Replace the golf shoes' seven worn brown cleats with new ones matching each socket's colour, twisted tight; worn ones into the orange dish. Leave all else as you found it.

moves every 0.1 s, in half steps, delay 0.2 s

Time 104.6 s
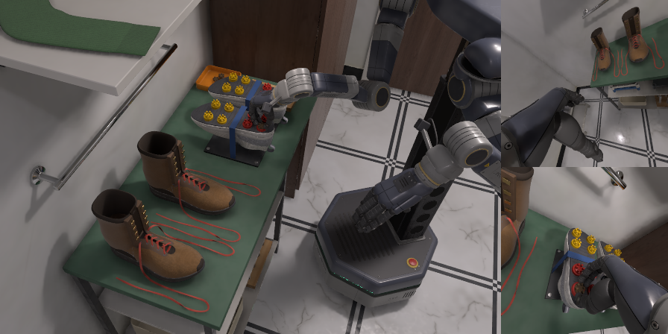C550 R514745504500600500422500563017t516529624i524562625m506561625r490540565l479539559e599727517 L577705391500600500597500523096t515512623i521394624m504394625r487393622l472396602e661704398

R498500501500438500500t501528489i497483494m500486494r500500497l501501497
R500500500500440500500t499529487i498481493m500485493
R501504502500462500500t501527487i499487495r500501497l500500498
R503506501r500501497l500500498
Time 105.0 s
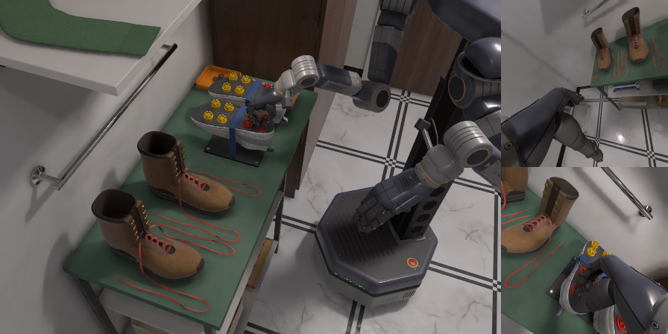C550 R514744504500600500402500521007t518536623i522558624m505559624r490540561l479540555e602734524 L577705391500600500597500523096t515512623i521394624m504394625r487393622l472396602e661704398

R503506501l500500498
hold
Rr500501498l500500499
Rt501519492i498494497m501492495r500500501l500500501
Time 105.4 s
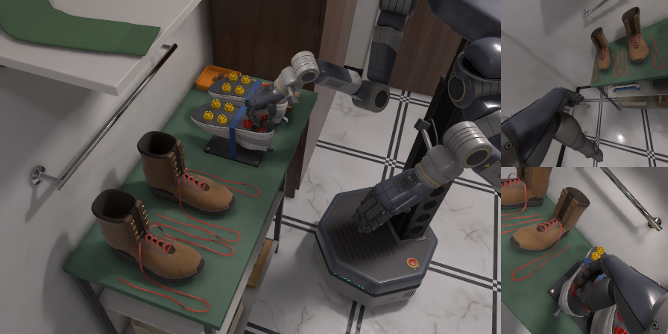C550 R514744504499600500400499510006t518536623i524556624m505558624r490541558l479540553e602736526 L577705391500600500597500523096t515512623i521394624m504394625r487393622l472396602e661704398

Rt499503499i499503501m501501499r500498503l500499504
Rt498491502i500510502m501508501r500499507l500499503
Rt498489502i500511502m501508501l501499506
Rt498487502i501512502m501508501r500500504
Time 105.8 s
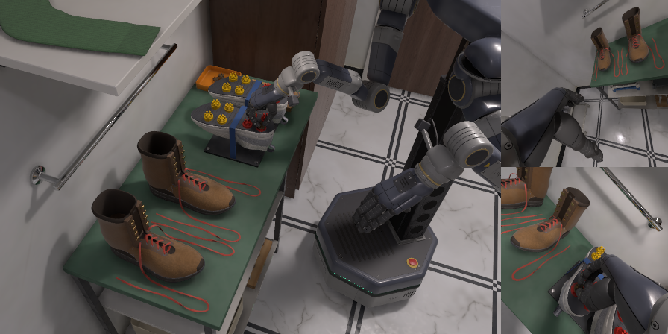C550 R514744504499600500400499509007t516537622i523557624m505560624r490540560l478539555e602736526 L577705391500600500597500523096t515512623i521394624m504394625r487393622l472396602e661704398

Rt499486502i500504500m501503500r500500502l500501503
Rt499485503r500500502l500501501
R505506504499506498500t499486503i500498500m500499500
R502504503499538498500t500499500i500499500
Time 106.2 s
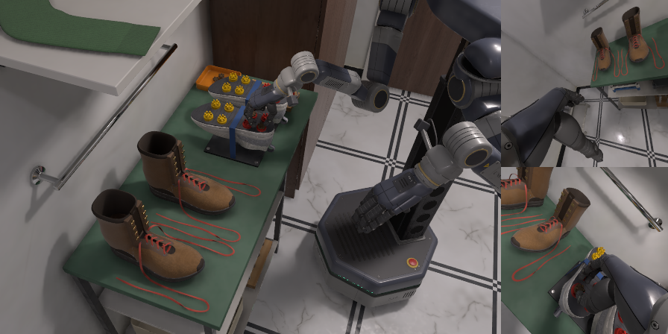C550 R514745504500600500400500509026t515527624i524569625m507568625r490540565l478539559e602735526 L577705391500600500597500523096t515512623i521394624m504394625r487393622l472396602e661704398

R501502504500570500500t501505499e496470462
R501502502502586499500t501506499
R501500502500590500500
R501496502500588500500
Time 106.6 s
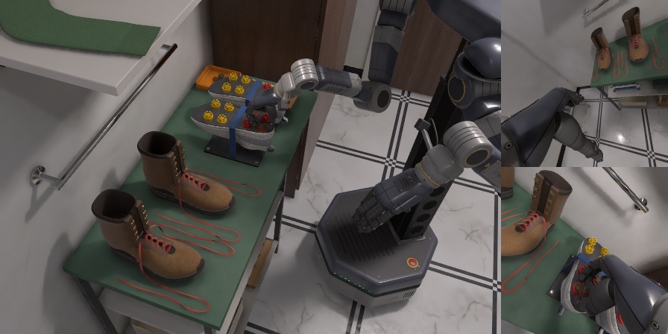C550 R514746504500600500410500543029t515524624i524567625m506567625r490540566l479539560e602733522 L577705391500600500597500523096t515512623i521394624m504394625r487393622l472396602e661704398

R502496503500582500500t500504500i500496500m500496500
R501498504501558502500t500504500i500495500m500495500
R501498504501526502500t500504500i500495500m500495500
R502498503500490500500t500504500i500495500m500495500
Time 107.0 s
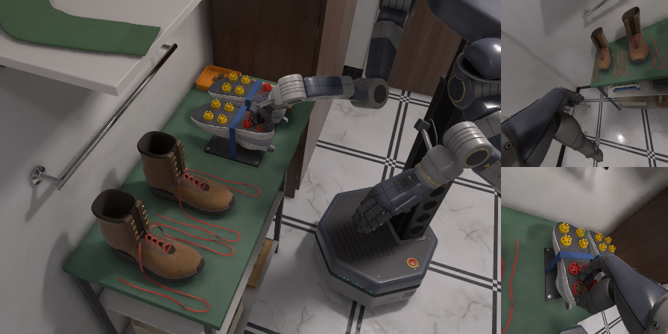C550 R514745504500600500452500588023t515527624i524565625m506565625r490540566l479539560e595722513 L577705391500600500597500523096t515512623i521394624m504394625r487393622l472396602e661704398

R502498503499464498500t500499500i500495500m499500500
R501500502497448499500t500501500i500499500m500499500
R503500501498438501500t500510497i499497498m500496498r500500499l500500499
R503500501500426500500t501518495i499493497m500492497r500500497l500500497e532542529
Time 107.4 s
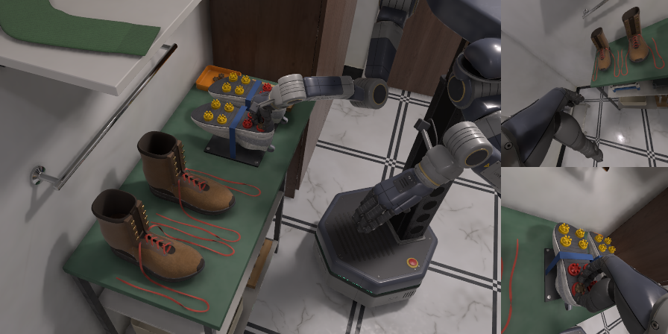C550 R514745504500600500442500581019t516528625i524561626m506562626r490540566l479539560e595722514 L577705391500600500597500523096t515512623i521394624m504394625r487393622l472396602e661704398

R503500501500420500500t500516495l501500497
R502500503500418500500i499492498r500500497
R502500503500422500500t501516495i498491497m500491496r500500497l501501498
R499498503500452500500t501518494i498490497m500490496l501500498
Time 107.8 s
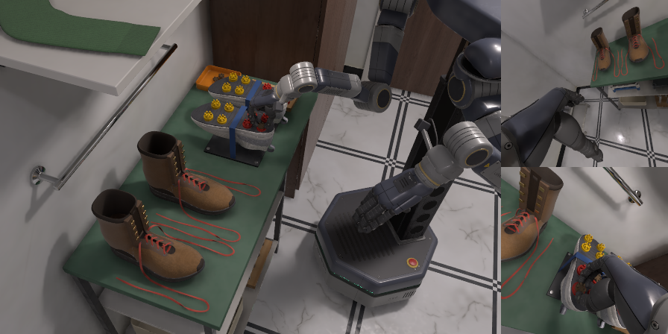C550 R514745504500600500408500538016t516531624i524562625m506562625r490540563l479539557e601731520 L577705391500600500597500523096t515512623i521394624m504394625r487393622l472396602e661704398

R501500502500482500500t501520493i498489496m499489495r500500497l500500498
R501500502m499490496r500500497l500500498
Rl500500498
Rr500501497l500501498
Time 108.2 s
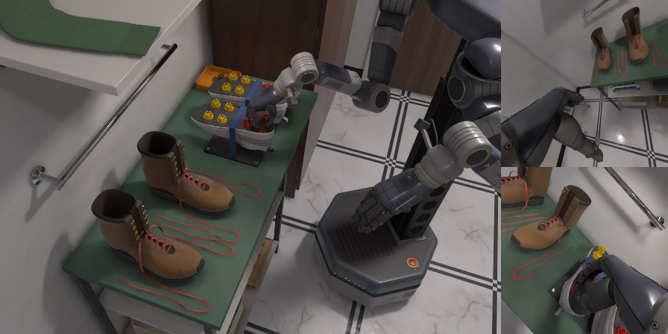C550 R514745504500600500400500509015t515531624i524561625m506561625r490540560l479540555e602735525 L577705391500600500597500523096t515512623i521394624m504394625r487393622l472396602e661704398

hold
hold
R501500504r499501499l500501499
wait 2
R501504504500464500500t501517495i498492498m500493497r500502499
R501508504500426500500t500514496i498493498m500494498l500500499
